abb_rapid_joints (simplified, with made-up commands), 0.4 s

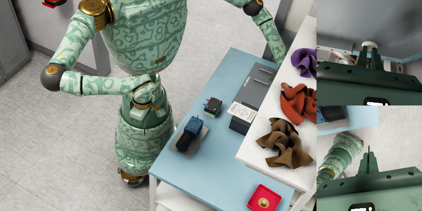R joints 83 57 -89 116 114 -103 -119, 406 -258 224, 0 0 -100, 50 -86 0, 3. L joints 50 52 -76 58 54 -39 66, 554 528 30, 51 26 -82, -43 90 2, 13. Torso joints 432. Base. Camera 1084 -664 1296, -52 36 -77, 56 83 1
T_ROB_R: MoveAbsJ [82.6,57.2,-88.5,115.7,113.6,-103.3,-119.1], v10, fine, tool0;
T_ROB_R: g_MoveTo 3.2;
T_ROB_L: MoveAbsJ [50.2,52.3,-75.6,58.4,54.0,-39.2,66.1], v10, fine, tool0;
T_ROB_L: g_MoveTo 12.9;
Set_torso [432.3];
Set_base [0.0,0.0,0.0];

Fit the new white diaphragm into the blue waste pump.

T_ROB_R: MoveAbsJ [82.6,57.3,-88.5,115.8,113.6,-103.3,-119.1], v10, fine, tool0;
T_ROB_R: g_MoveTo 0.0;
T_ROB_L: MoveAbsJ [50.8,54.4,-75.0,62.4,54.5,-42.0,67.5], v40, fine, tool0;
T_ROB_L: g_MoveTo 0.0;
